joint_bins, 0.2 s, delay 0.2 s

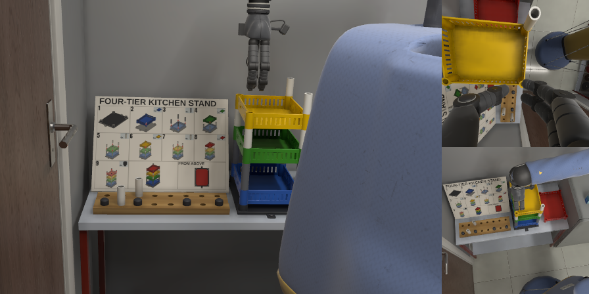R joints 138 26 -120 110 -69 41 13, 671 -90 376, -6 2 -100, -91 40 6, 23, tips 0 -24 177, 15 22 178, -15 22 178. Torso joints 557. Camera -477 666 641, 82 -47 -31, -48 -87 5

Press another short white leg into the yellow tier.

115 114 128 115 134 121 132 39 128 128 128 128 128 128 128 128 128 128
